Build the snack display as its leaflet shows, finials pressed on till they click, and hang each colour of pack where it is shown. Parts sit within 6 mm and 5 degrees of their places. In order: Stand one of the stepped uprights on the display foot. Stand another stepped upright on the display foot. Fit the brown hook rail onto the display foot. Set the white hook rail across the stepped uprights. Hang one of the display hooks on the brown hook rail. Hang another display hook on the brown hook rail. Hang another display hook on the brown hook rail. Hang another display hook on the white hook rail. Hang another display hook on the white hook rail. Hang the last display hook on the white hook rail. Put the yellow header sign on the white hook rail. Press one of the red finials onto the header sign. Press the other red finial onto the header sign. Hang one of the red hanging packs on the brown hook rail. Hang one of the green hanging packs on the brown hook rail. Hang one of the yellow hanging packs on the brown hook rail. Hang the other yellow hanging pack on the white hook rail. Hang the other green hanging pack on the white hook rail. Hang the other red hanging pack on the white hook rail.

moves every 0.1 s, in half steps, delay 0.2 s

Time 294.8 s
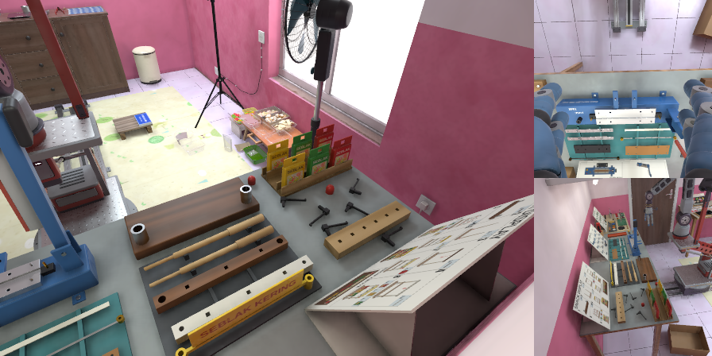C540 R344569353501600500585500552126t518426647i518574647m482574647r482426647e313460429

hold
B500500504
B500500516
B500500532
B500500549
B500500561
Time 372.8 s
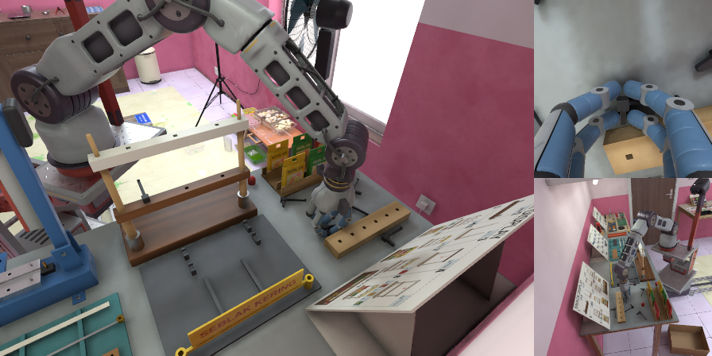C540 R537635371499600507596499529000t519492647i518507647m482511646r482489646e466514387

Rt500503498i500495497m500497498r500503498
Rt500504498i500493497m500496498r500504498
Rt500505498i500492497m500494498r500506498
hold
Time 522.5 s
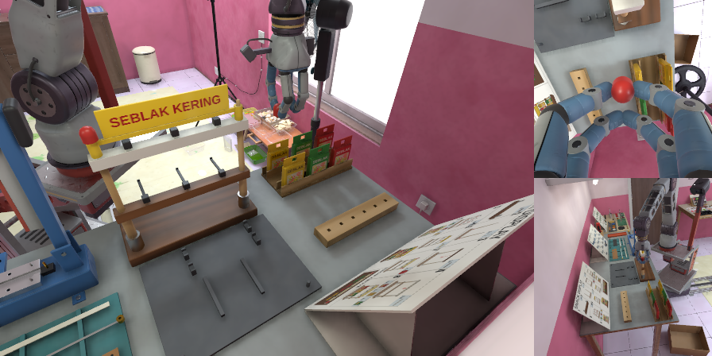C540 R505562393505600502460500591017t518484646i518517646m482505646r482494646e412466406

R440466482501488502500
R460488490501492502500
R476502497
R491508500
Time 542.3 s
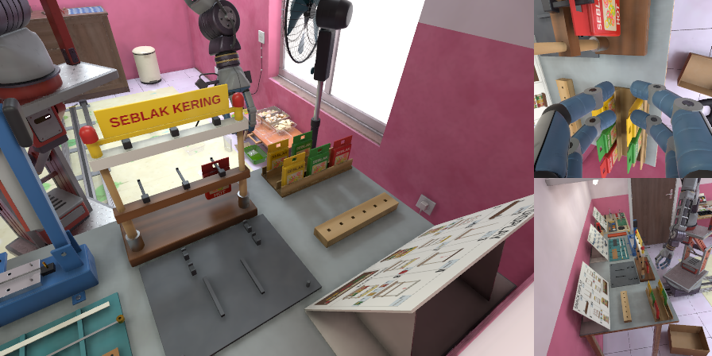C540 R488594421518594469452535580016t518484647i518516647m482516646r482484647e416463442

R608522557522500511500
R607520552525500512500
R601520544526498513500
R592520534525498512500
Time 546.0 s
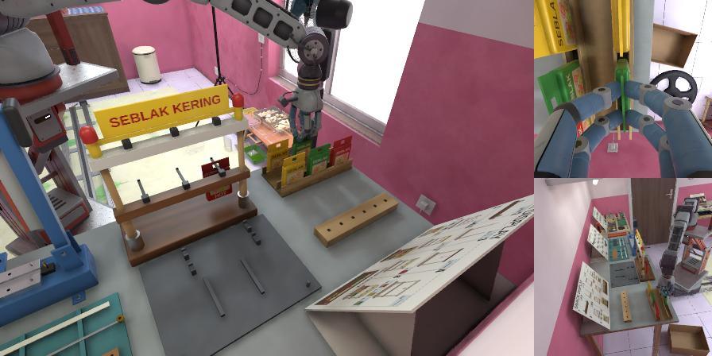C540 R527610439501600500448500586000t518493646i518507647m482508646r482494646e438513442

hold
R500480500
R501458502
R501434509
R498428518
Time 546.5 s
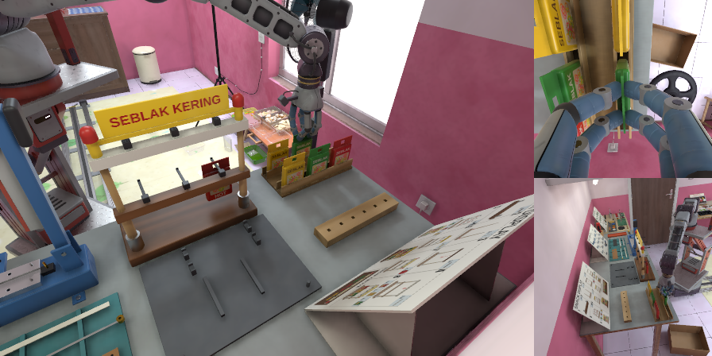C540 R527606439501600500448500586000t518494646i518507646m482508646r482494646e438510442

R488422532497500500500
R474428540493500497500
R452442536491500494500
R432458521488500494500
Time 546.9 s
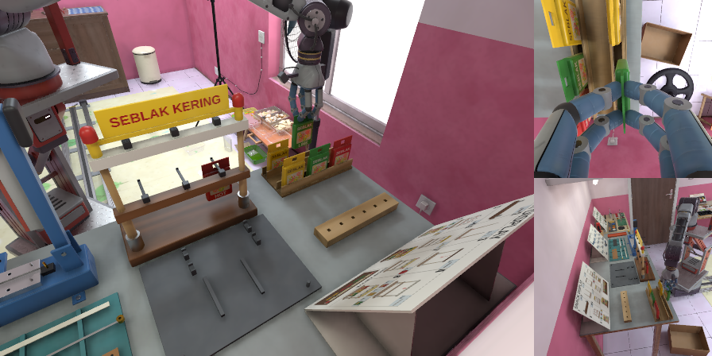C540 R525592445502600498448503586000t518494646i518507646m482508646r482494646e435497445

R408476491488502494500
R397488467485500493500
R388494444485500493500
R386496438485500493500
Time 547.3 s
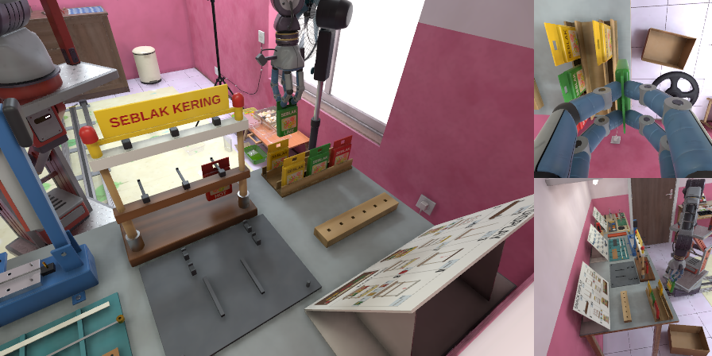C540 R508586444507599490449513585000t518494646i518507646m482508646r482494646e424473448

R384498435485502493500
R384500435484502491500
R385500434485500493500
R387498435485500493500
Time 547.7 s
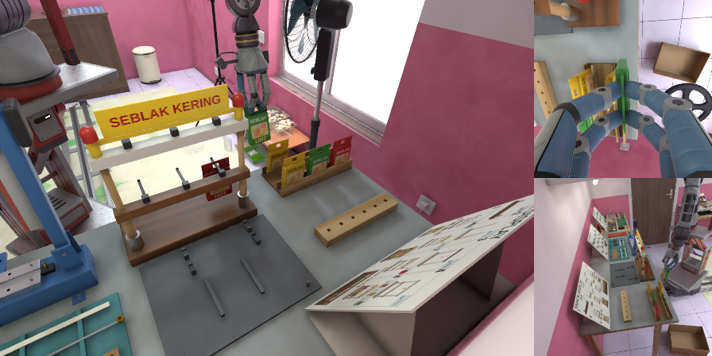C540 R486585431513597479451525584000t518494646i518507646m482508646r482494646e411457444

R391498437485500493500
R393500441485502493500
R401506438487502495500
R407512436491500497500
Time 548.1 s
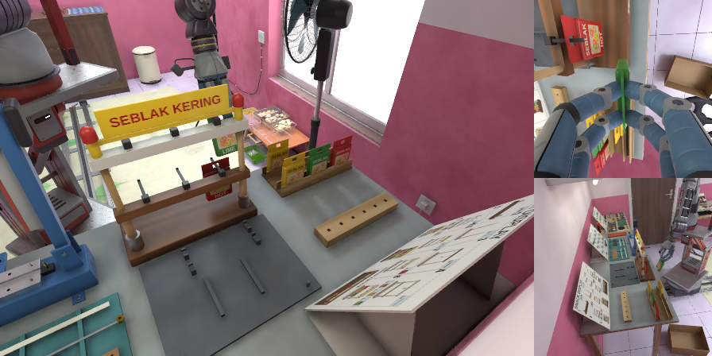C540 R463585418519594470453535581000t518494646i518507646m482508646r482494646e401447440

R413520431
R417528426497500500500
R422538420500500500500
R426542418501500502500
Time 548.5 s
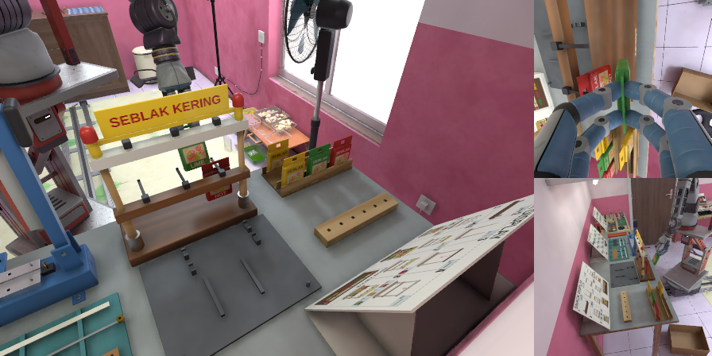C540 R446589404520592466454540579000t518494646i518507646m482508646r482494646e396445432

R429538415
R437532420
R450524425496500498500
R468516432
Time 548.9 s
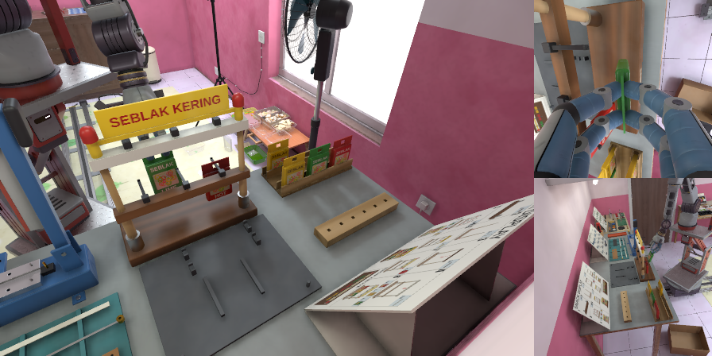C540 R431597387520592467453539580000t518494646i518507646m482508646r482494646e396448418

R483510448496500498500
R497504461
R502500479
hold
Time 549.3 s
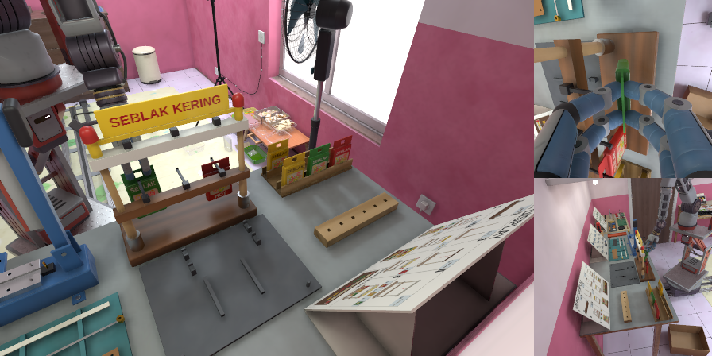C540 R427599376521591465454541579000t518494646i518507646m482508646r482494646e394450409

hold
R500500500499500498500
hold
hold
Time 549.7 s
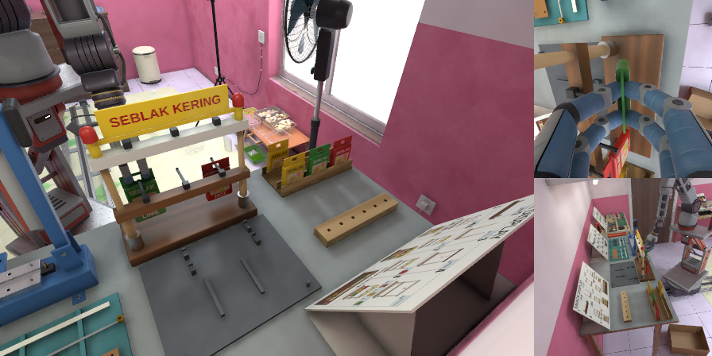C540 R427599375521591464454542579000t518494646i518507646m482508646r482494646e394450409

hold
R504498495499502498500
R509498489
R510496486496502498500
R508496487495502496500
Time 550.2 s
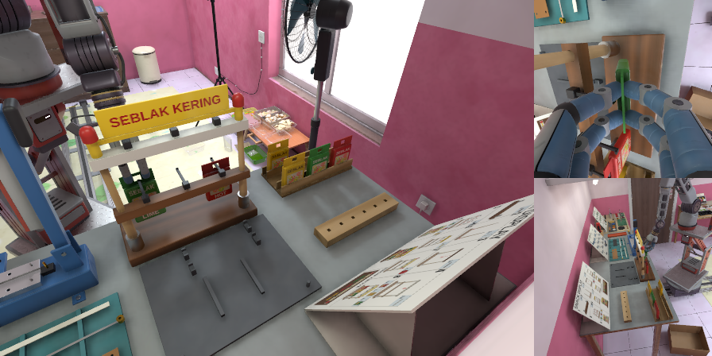C540 R427599374522590463455543579000t518494646i518507646m482508646r482494646e394450408

R508498487491502494500
R508502487491500494500
R508506487489500495500
R506510491491500494500
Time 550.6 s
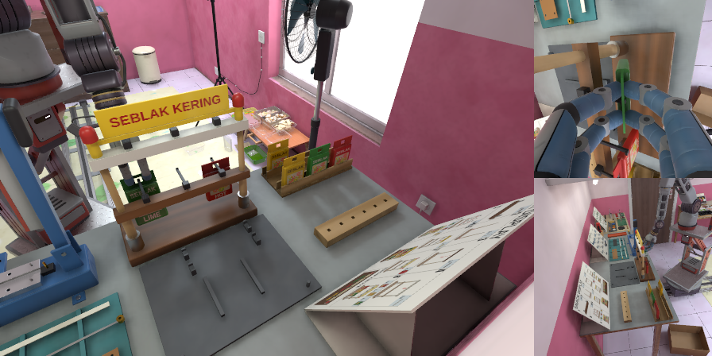C540 R429598371524588459457547577000t518494646i518507646m482508646r482494646e395451408

R505508494
hold
hold
hold
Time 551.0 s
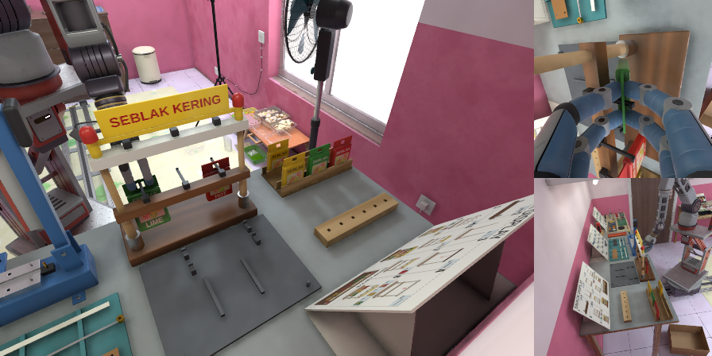C540 R431599369526585455459552575000t518494646i518507646m482508646r482494646e397453407

Rt500505498i500493497m500494497r500506497
R500500497497500500500t500499500i500499500m500499500r500501500
R502500496496498498500i500501500m500501500r500499500
R504502495493498497500
R505500494492498496500t500500499i500501500m500501500r500499500
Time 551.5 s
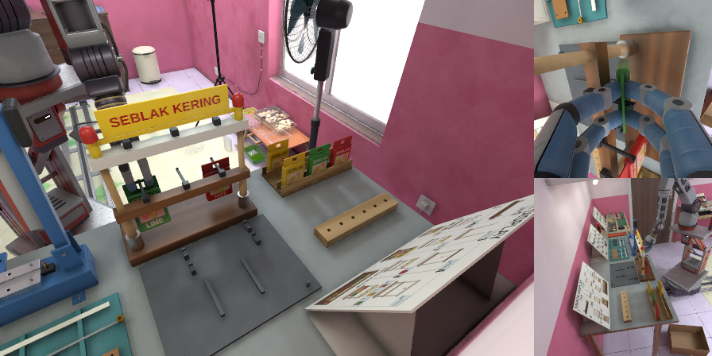C540 R431599369527585454459553574000t518492647i518508647m482509646r482493647e397454407

R505500494491500494500t500499500i500501500
R503500493494500495500t500495500i500505500m500505500r500495500
R503502493495500496500t500492500i500508499m500507500r500493499
R501500494496500498500t500494500r500493500
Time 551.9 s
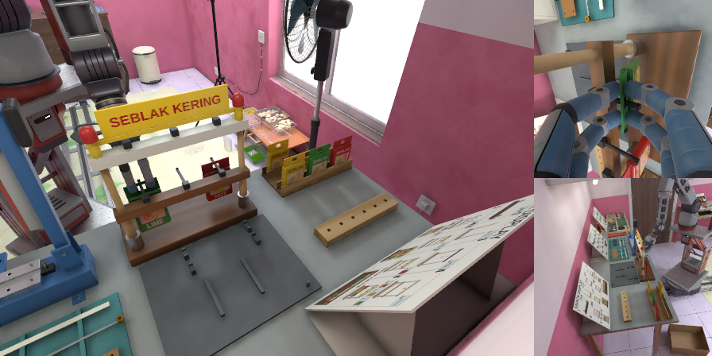C540 R432599367530582450460558571003t518491646i518509647m482510646r482491647e399455406

R500498500i500504500
Rm500501500
R500496503
R494488509i500499500
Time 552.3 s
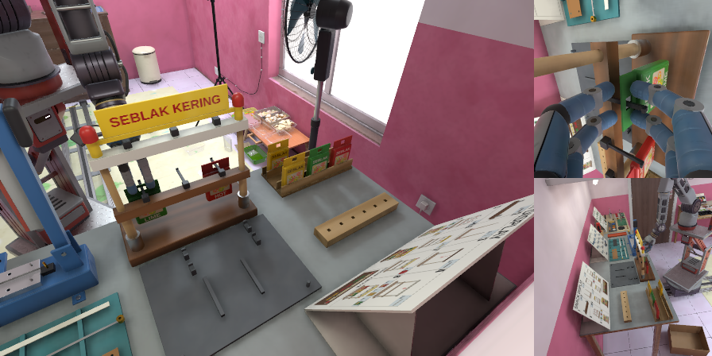C540 R432599367531580449461560570016t518484646i518516646m482516646r482485647e399456406

R491480518498498501500
R487476534496496508500
R488476550490494514500
R499482569486490522500
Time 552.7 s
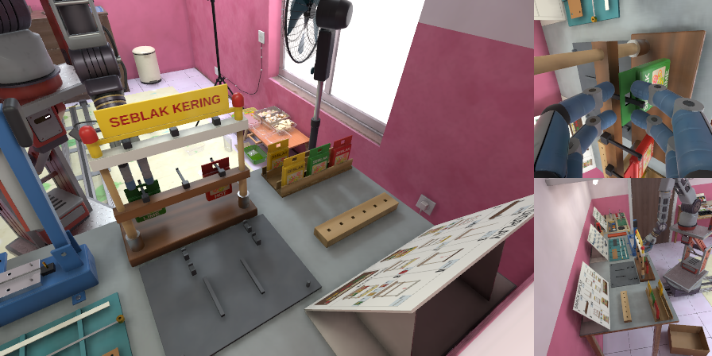C540 R430596369531580448460560569016t518484646i518516646m482516646r482484647e398453410

R517492581483488524500
R545504586482488527500
R566510584479488527500
R589512579483494524500
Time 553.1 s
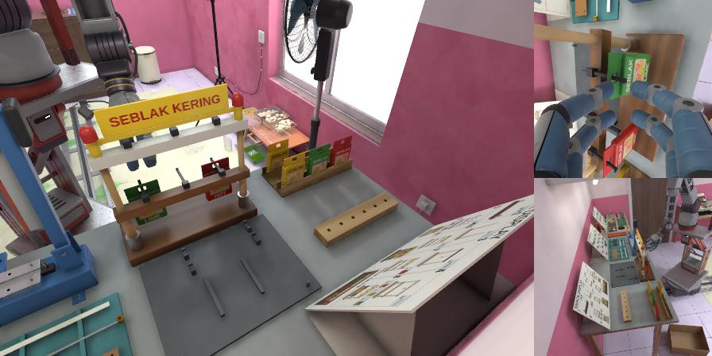C540 R431594383523579443447559560016t518484646i518516646m482516646r482484647e404452426

R600514574488500521500
R610514570497506517500
R612512566502510513500
R614508562512516511500
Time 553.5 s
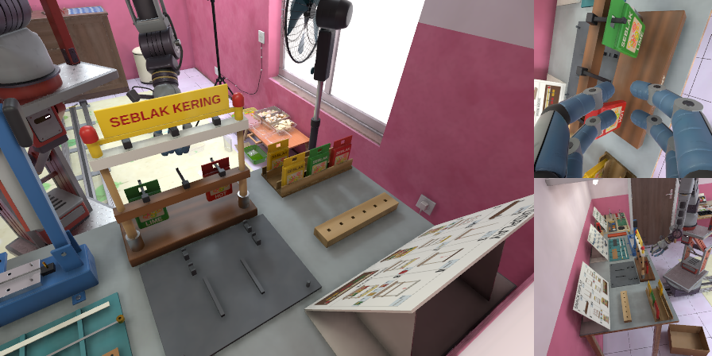C540 R449596399512575435435556552016t518484646i518516646m482516646r482484647e414460442

R616508558518518509500
R617508555529520507500
R615510554538518505500
R614508552546516502500
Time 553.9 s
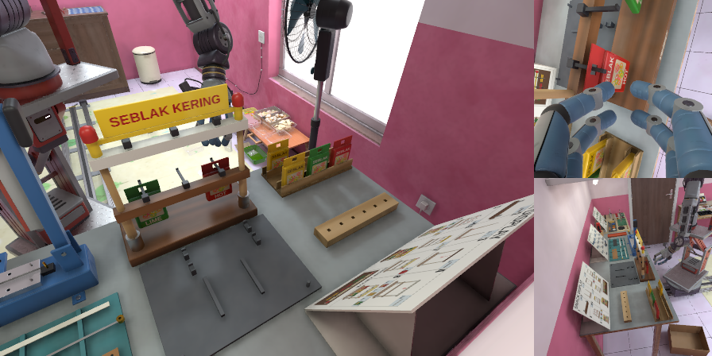C540 R472598411500581442438545564016t518484646i518516646m482516646r482484647e421469447

R612508549550512499500
R602510541553510495500
R588514529553508495500
R569518515547506494500
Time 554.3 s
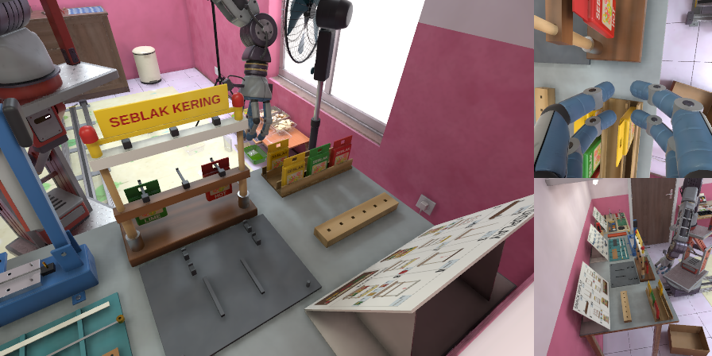C540 R495600423494595470445522580016t518484646i518516646m482516646r482484647e428480442

R551518506538504495500
R527510501522502497500
hold
hold
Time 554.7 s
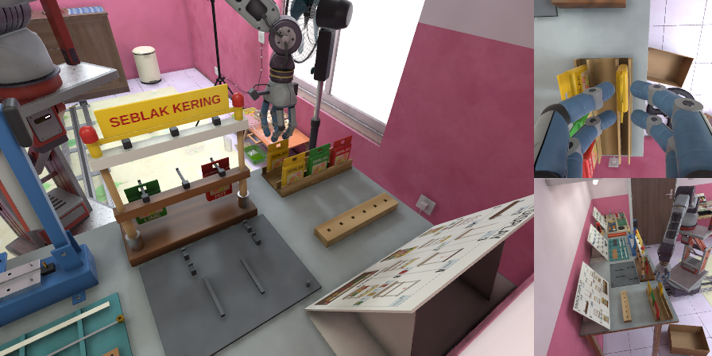C540 R508603428496600499448499585016t518484646i518516646m482516646r482484647e432490435

hold
hold
hold
hold
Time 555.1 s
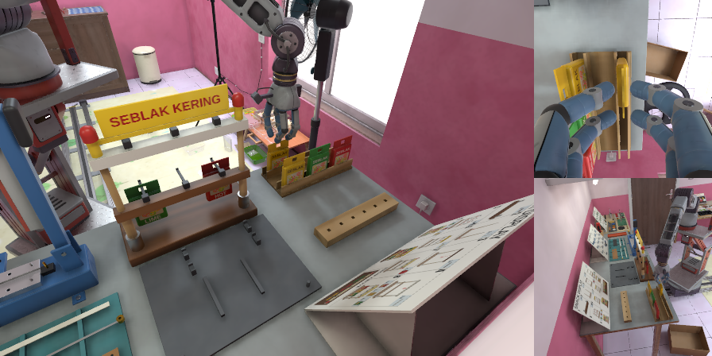C540 R508603427497600501448498585016t518484646i518516646m482516646r482484647e431489435

R499502498
R499502498502500499500
hold
hold
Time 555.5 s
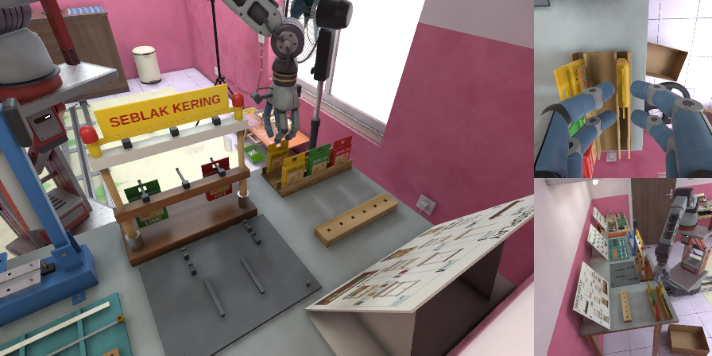C540 R508603427497600501448498585016t518484646i518516646m482516646r482484647e431489435

hold
hold
hold
R498514501499500498500
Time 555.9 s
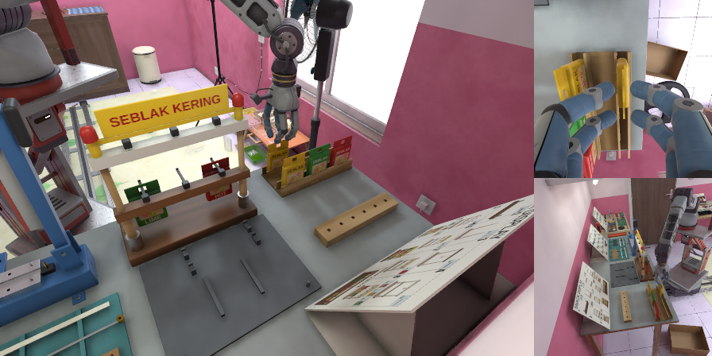C540 R508603427497600501448497585016t518484646i518516646m482516646r482484647e431489435

R498526501
R497534502499500498500
R498530501499502496500
R498520501
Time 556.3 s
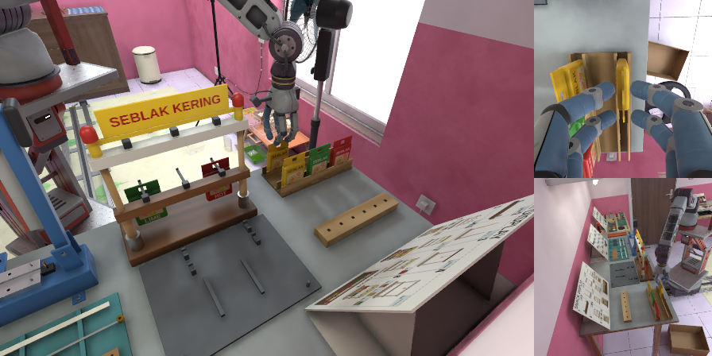C540 R508607427498600501448498585016t518484646i518516646m482516646r482484647e432491435

hold
hold
Rt500502500i500499500m500499500r500502500
Rt500505500i500496500m500495500r500506500
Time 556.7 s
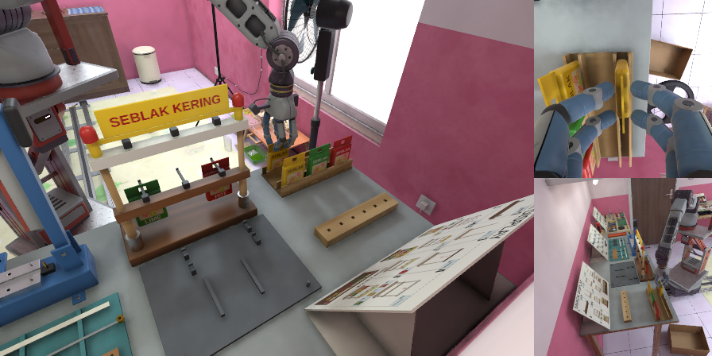C540 R508610427500600500449499586016t518484646i518516646m482516646r482484647e432492435

hold
Rt500505500i500496500m500495500r500506500
Rt500505500i500495500m500495500r500506500
Rt500505500m500495500r500506500
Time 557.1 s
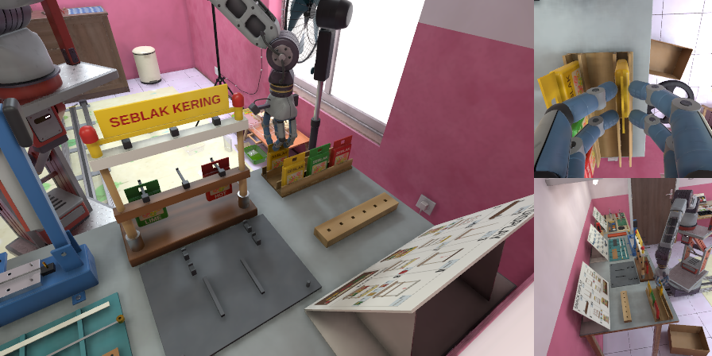C540 R508610427500600500449499586008t518488646i518513646m482512647r482489647e432492435

Rt500505500i500495500m500495500
Ri500495500m500499500r500501499
Rt500502499i500496498m500495498r500506497
Rt500505496i500491495m500490495r500511494
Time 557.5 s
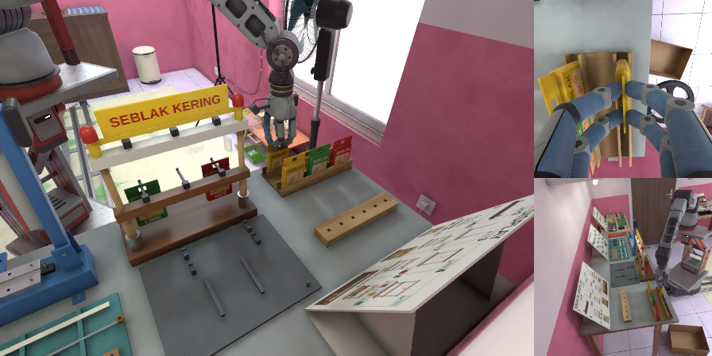C540 R508610427500600500449499586000t518493647i518509647m482509647r482493648e432492435

Rt500509495i500487493m500486493r500516493
Rr500514493
Ri500489495r500514494
hold
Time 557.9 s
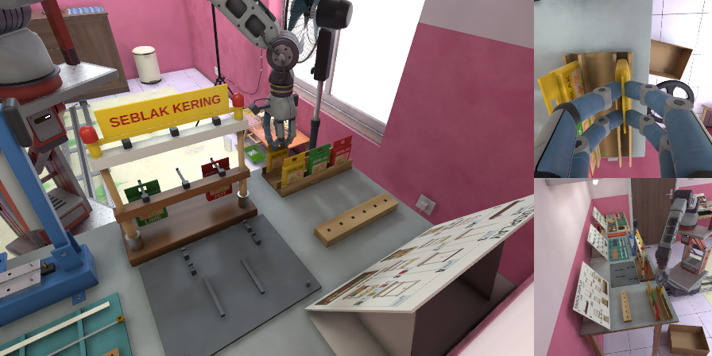C540 R508610427500600500449499586000t518494646i518507646m482508646r482494646e432492435

hold
R497480500
R493460497497500500500
R480440489495500496500
R465436481491500494500
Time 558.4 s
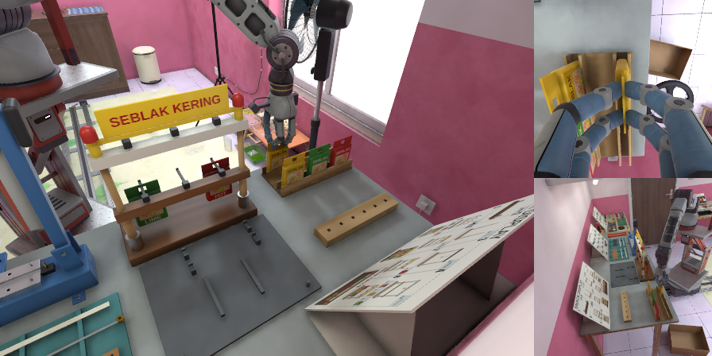C540 R507606427500600500449500586000t518494646i518508646m482508646r482495647e431489435

R439434469487500492500
R418442467483500490500
R397454464480500489500
R384466466482502491500
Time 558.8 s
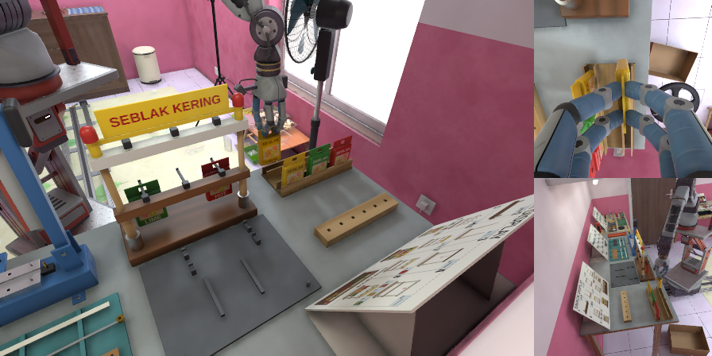C540 R496594422505599492449510585000t518494646i518508646m482508646r482495647e421471435

R376476469484502491500
R374484473486500490500
R377492474487500492500
R386498472488500494500
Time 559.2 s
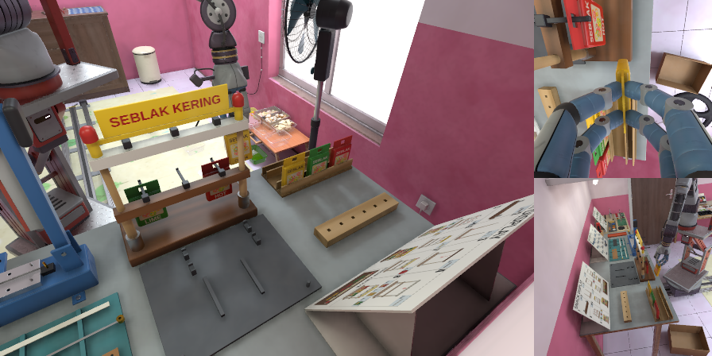C540 R473589415513597480451524584000t518494646i518507646m482508646r482495647e407453435

R401506467489502495500
R418514460489502495500
R437522451491500497500
R452528446493500497500
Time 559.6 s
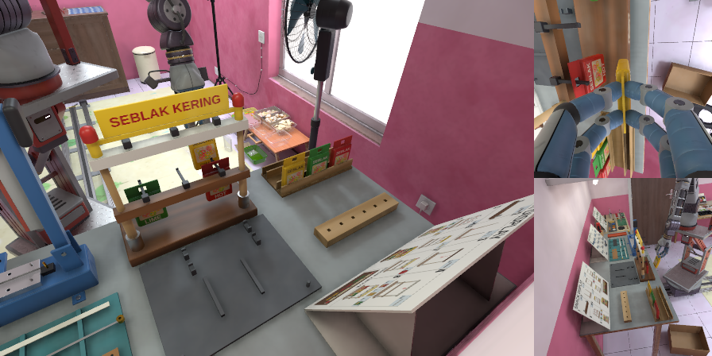C540 R452589408517595473453532582000t518494646i518507646m482508646r482495647e399446433

R464532442493500497500
R475532439492500496500
R488528440492500496500
R498524445495502496500
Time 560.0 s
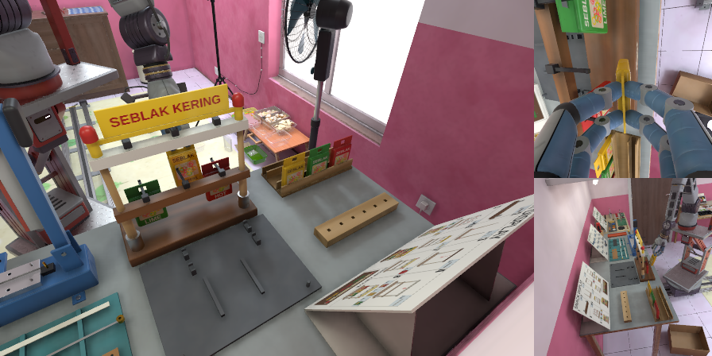C540 R444595396519593468454537580000t518494646i518507646m482508646r482495647e400449426

R507516454495502496500
R509508464
R510502479
hold
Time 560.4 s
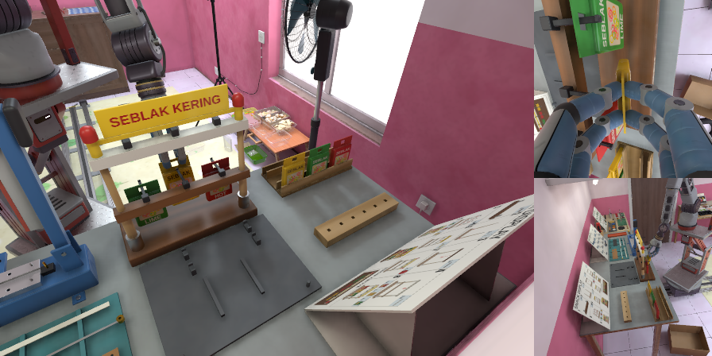C540 R445599387521591465455541579000t518494646i518507646m482508646r482495647e402453419

hold
hold
R504502495499500498500
R509502489496500498500
R510500486495500496500
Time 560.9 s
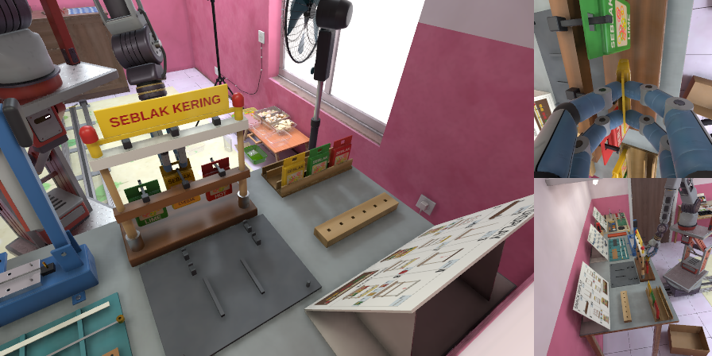C540 R445599386521591465455541579000t518494646i518507646m482508646r482495647e403453419

R508496487492502496500
R507496485492500496500
R510500486491500494500
R508506487491500494500
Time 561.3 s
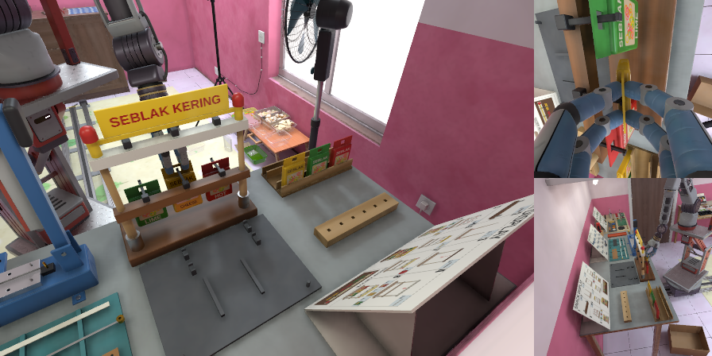C540 R447599383523589461457546578000t518494646i518507646m482508646r482495647e403454418

R508510490491500494500
hold
hold
R500500500
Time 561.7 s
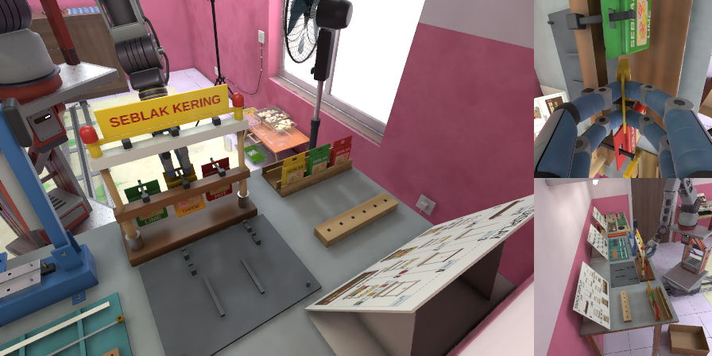C540 R449600380526586456458551575000t518494646i518507646m482508646r482495647e406456418

hold
hold
hold
hold
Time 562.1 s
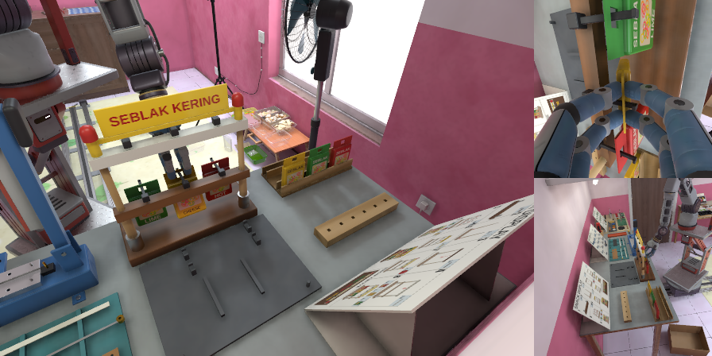C540 R449600380527586456458552575000t518494646i518507646m482508646r482495647e406456418

R502500499497500500500t500506497i500491496m500489495r500511495
R500500497t500502499i500496498m500496498r500504498
R502500496496500498500t500499500i500501500m500501500r500499500
R503500493495500496500
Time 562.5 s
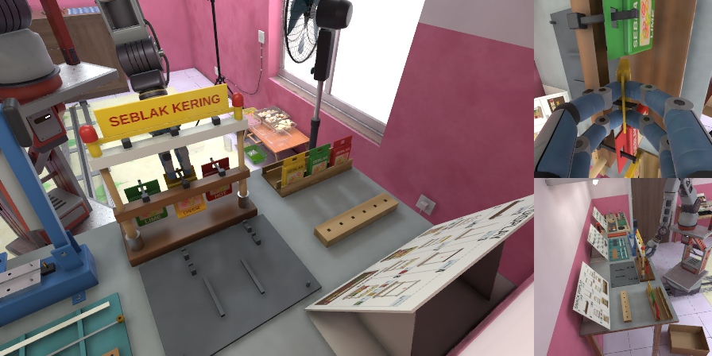C540 R449600380527585455459553574000t518494646i518508646m482508646r482494647e406457418

R505502494492498496500i500501500
R504502492492498496500t500499500i500501500m500501500r500499500
R505502494492498496500t500498500i500503500m500503500r500498500
R504500495493500497500t500493500i500507500m500507500r500492499
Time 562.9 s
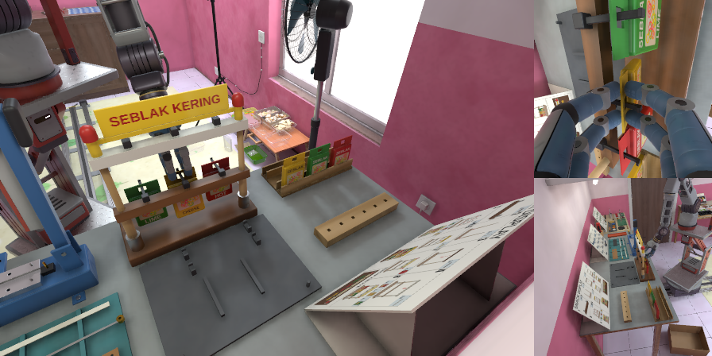C540 R450600378529583452459556572001t518492646i518509646m482510647r482492647e407458418

R500500497496500498500t500493500i500508500m500507500r500492499
R500498500i500505500m500504500
R498498501i500501500
R500494503
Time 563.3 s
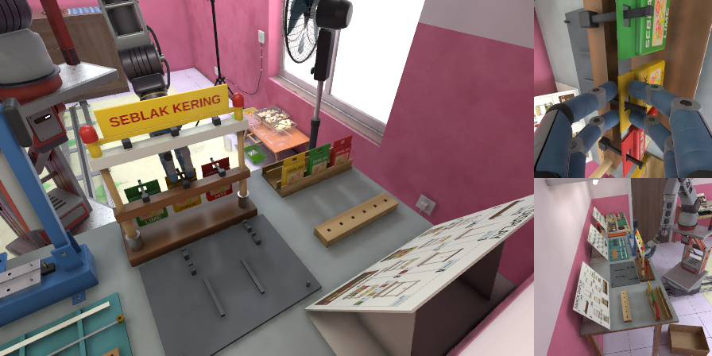C540 R450600377531580449460560570015t518485646i518516646m482516647r482486646e408459418

R496488508
R494480516498500501500
R495476531496498505500
R498474543494496509500
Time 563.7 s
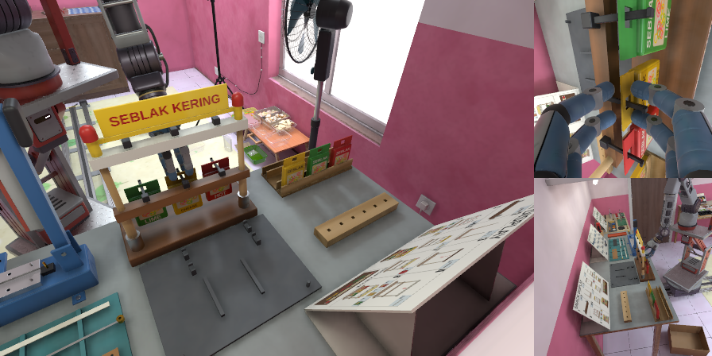C540 R450598379531580449460560570016t518484646i518516646m482516647r482484646e407457420

R504474558491494516500
R512474570489492520500
R524476576490494521500
R535476575493496522500
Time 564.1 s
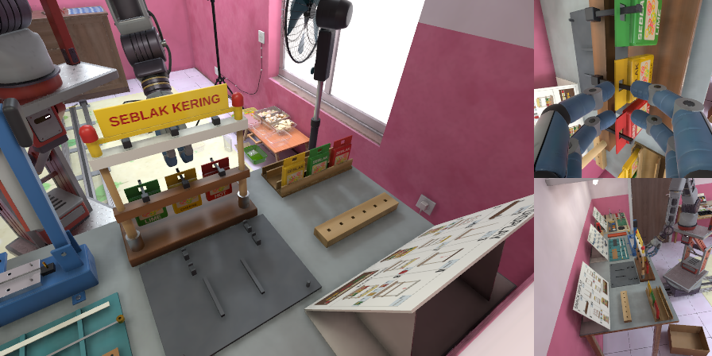C540 R450593388526580446454560566016t518484646i518516646m482516647r482484646e405453430

R551474567499500520500
R563470556504504517500
R577466544514510512500
R586464535521512510500
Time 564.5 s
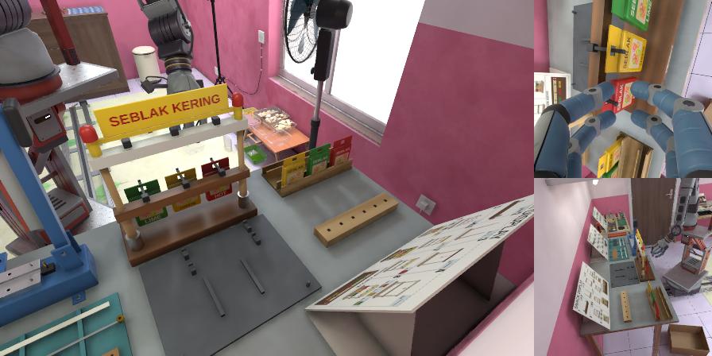C540 R457588402516581444444554563016t518484646i518516646m482516647r482484646e406452441

R593462528529512507500
R593464525534510503500
R589464523539508500500
R581466522540504499500
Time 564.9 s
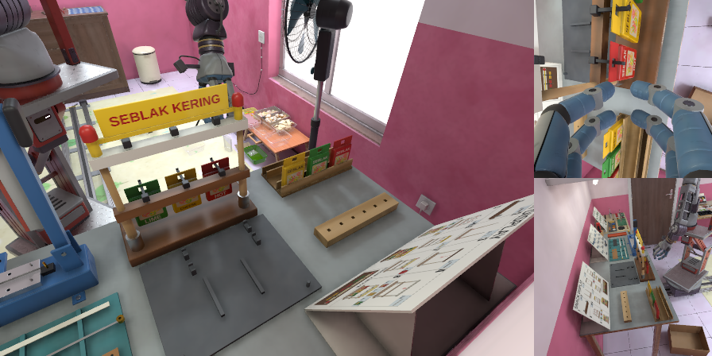C540 R475581410507590456447540574016t518484646i518516646m482516647r482484646e408454440

R569472518538502495500
R556478514533500494500
R533488509519500496500
R512494504
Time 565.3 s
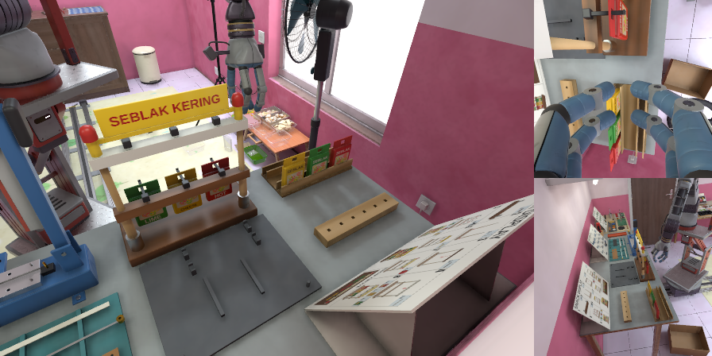C540 R490575415508598481449520584016t518484646i518516646m482516647r482484646e411457435

hold
hold
hold
hold
